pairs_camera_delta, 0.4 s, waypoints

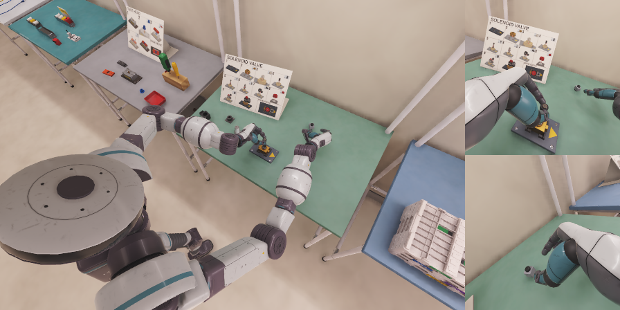R 470 -133 1248, 4 -44 90, 100 -5 -7, 28, tips 21 25 153, 22 91 155, 9 54 93. L 164 -84 1192, 74 34 58, -2 88 -48, 6, tips 21 -38 153, 24 -74 155, 9 -55 79. Base. Camera 1996, -9 -48 -87

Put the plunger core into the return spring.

R: position x=-1 y=+0 z=-1 rotation rx=-0.3 ry=+0.3 rz=-0.2 grip=+1 thumb thumb_x=+0 thumb_y=+0 thumb_z=+0 index index_x=-1 index_y=+0 index_z=+0 middle middle_x=+0 middle_y=+0 middle_z=+0 | L: position x=+0 y=+4 z=+7 rotation rx=+0.0 ry=-0.6 rz=-0.2 grip=-6 thumb thumb_x=+2 thumb_y=-17 thumb_z=-5 index index_x=+3 index_y=+16 index_z=-5 middle middle_x=+0 middle_y=+0 middle_z=+0 | base forward=-1 left=+0 turn_left=+0.0
